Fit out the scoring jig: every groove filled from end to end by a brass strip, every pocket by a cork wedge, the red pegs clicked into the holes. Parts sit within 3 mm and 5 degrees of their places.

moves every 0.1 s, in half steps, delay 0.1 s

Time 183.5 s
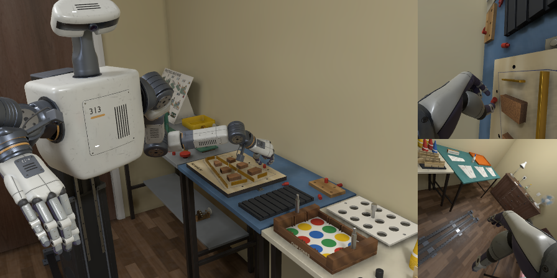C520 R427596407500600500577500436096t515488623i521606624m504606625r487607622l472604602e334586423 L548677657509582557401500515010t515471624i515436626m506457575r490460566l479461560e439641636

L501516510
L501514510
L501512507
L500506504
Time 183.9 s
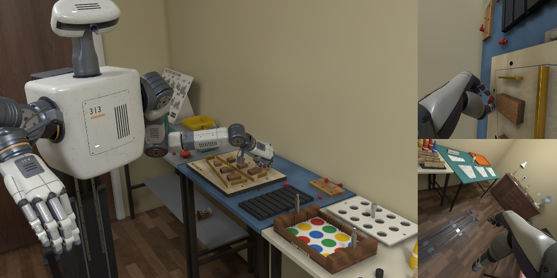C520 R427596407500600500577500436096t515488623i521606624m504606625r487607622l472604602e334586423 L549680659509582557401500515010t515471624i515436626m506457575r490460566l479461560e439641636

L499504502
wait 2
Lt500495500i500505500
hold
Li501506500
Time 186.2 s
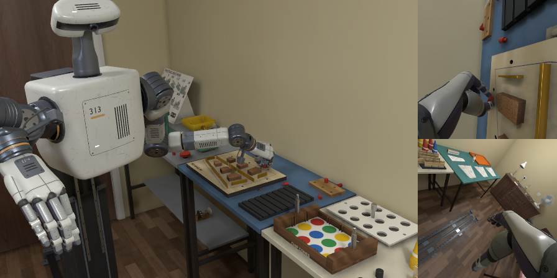C520 R427596407500600500577500436096t515488623i521606624m504606625r487607622l472604602e334586423 L549680659509582557401500515001t515466625i516442626m506456567r490459559l479460554e439641636

hold
Lt501494498m500500501r499500501
L500498500
hold
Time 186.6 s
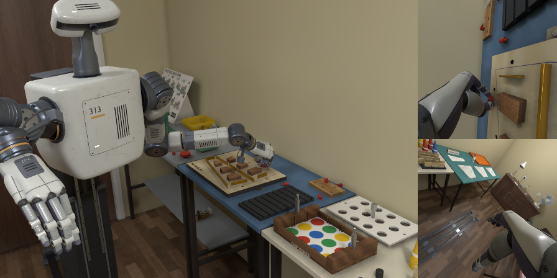C520 R427596407500600500577500436096t515488623i521606624m504606625r487607622l472604602e334586423 L549680659509582557401500515002t515466624i516442626m506456567r490459560l478459554e439641636

L500496500493500501500
L503492499477498504500
L504488500462498506500
L509490500450496507500
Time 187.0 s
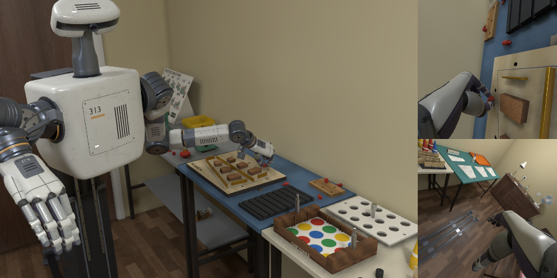C520 R427596407500600500577500436096t515488623i521606624m504606625r487607622l472604602e334586423 L549678659507588548401500515002t515466624i516442626m506456568r490459560l478459554e440639638

L508494502443494507500
L506496501442494507500
L507496499440494506500
L510496499440494506500
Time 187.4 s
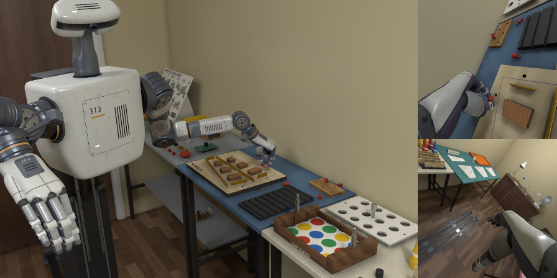C520 R427596407500600500577500436096t515488623i521606624m504606625r487607622l472604602e334586423 L550678658501599514401499512002t515466624i516442626m506456568r490459560l478459554e445634644

L509498500440494506500
L507500499440494506500
L507502499441494504500
L507504499442494502500
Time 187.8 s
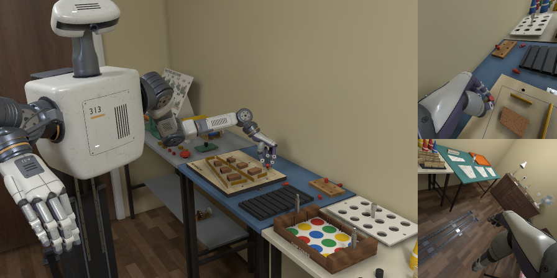C520 R427596407500600500577500436096t515488623i521606624m504606625r487607622l472604602e334586423 L552677656496594465400499507002t515466624i516442626m506456568r490459560l478459554e454634644

L505506498442494502500
L505508498442494502500
L505510498448494503500
L505510498460496503500
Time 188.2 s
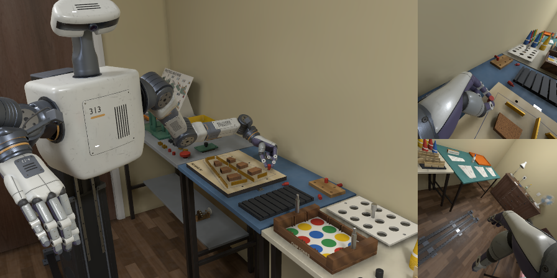C520 R427596407500600500577500436096t515488623i521606624m504606625r487607622l472604602e334586423 L553678654497570429400499503002t515466624i516442626m506456568r490459560l478459554e465634642

L503508499474496502500
L500504500488498500500
hold
hold
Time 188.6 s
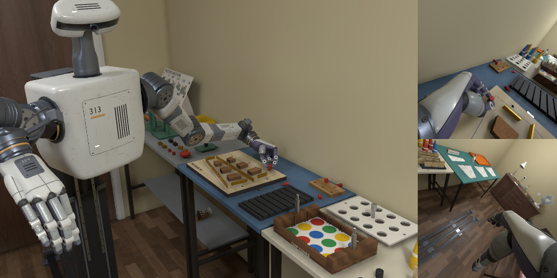C520 R427596407500600500577500436096t515488623i521606624m504606625r487607622l472604602e334586423 L554678653498557418400499501002t516466624i516442626m506456568r490459560l478459554e473632641

hold
hold
L500502500498500499500
L500504500496500498500
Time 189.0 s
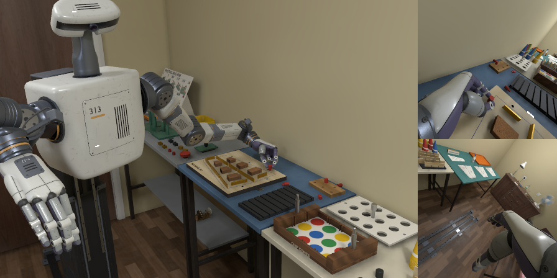C520 R427596407500600500577500436096t515488623i521606624m504606625r487607622l472604602e334586423 L554678653498557418400499501002t516466624i516442626m506456568r490459560l478459554e473632641

L500504500496500498500
hold
L500504500t499494498l501501501
hold
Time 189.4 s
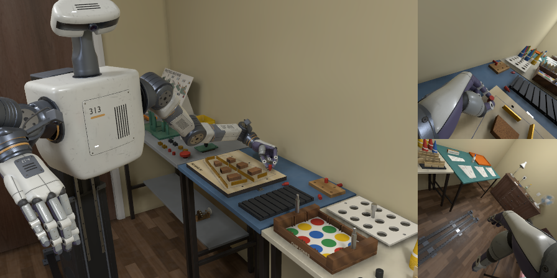C520 R427596407500600500577500436096t515488623i521606624m504606625r487607622l472604602e334586423 L554678653499556417400500501002t516466624i516442626m506456568r490459560l478459554e475632641

Lt498493498i501507498l501500500
Li501508498m500500499r500499499
Lt499494499i501506499l500500499
Lt500498500i500502500r500500499l500501500
